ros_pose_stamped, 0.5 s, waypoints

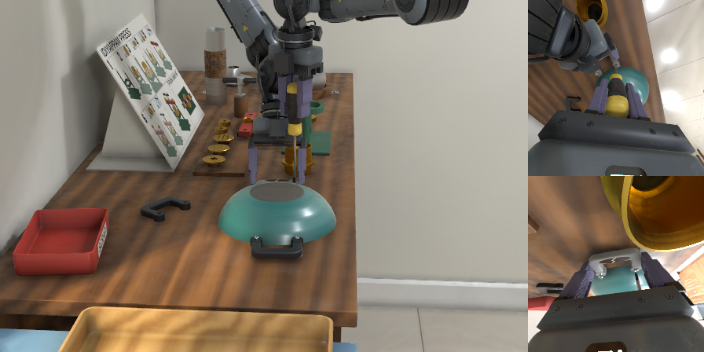R 70 -100 23, 26 43 -87, -86 51 0, 85. L 56 -57 179, 0 1 -100, -37 93 0, 30. Base. Camera 904 1323 643, -46 -82 -35, -87 49 -1
right_pose: {position: {x: 0.0700, y: -0.1002, z: 0.0232}, orientation: {x: -0.480, y: 0.838, z: 0.127, w: 0.226}}
right_gripper: {position: 0.0849}
left_pose: {position: {x: 0.0555, y: -0.0574, z: 0.1787}, orientation: {x: -0.189, y: 0.982, z: 0.002, w: 0.003}}
left_gripper: {position: 0.0300}
base: {forward: 0.0000, left: 0.0000, turn_left: 0.000}

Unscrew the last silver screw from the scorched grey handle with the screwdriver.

right_pose: {position: {x: 0.0699, y: -0.1007, z: 0.0232}, orientation: {x: -0.480, y: 0.838, z: 0.126, w: 0.226}}
right_gripper: {position: 0.0749}
left_pose: {position: {x: 0.0558, y: -0.0577, z: 0.1787}, orientation: {x: 0.349, y: 0.937, z: 0.000, w: 0.000}}
left_gripper: {position: 0.0002}
base: {forward: 0.0001, left: 0.0000, turn_left: 0.000}
